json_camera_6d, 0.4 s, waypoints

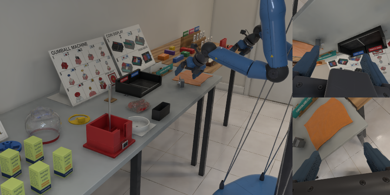R 519 -244 2043, -53 56 63, 78 4 63, 94. L 205 -121 1770, -40 46 79, -91 -15 -38, 94. Base. Camera 1508, 4 -92 -39
{"right": {"position": [0.519, -0.244, 2.043], "rotation": [-0.328, -0.825, 0.460, 0.779, 0.039, 0.626], "gripper": 0.094}, "left": {"position": [0.205, -0.121, 1.770], "rotation": [0.054, 0.877, -0.477, -0.915, -0.148, -0.376], "gripper": 0.094}, "base": [0.000, 0.000, 0.000]}

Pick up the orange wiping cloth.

{"right": {"position": [0.514, -0.243, 2.043], "rotation": [-0.332, -0.823, 0.461, 0.781, 0.034, 0.624], "gripper": 0.094}, "left": {"position": [0.200, -0.119, 1.771], "rotation": [0.057, 0.877, -0.477, -0.916, -0.143, -0.374], "gripper": 0.094}, "base": [0.050, 0.068, -0.019]}
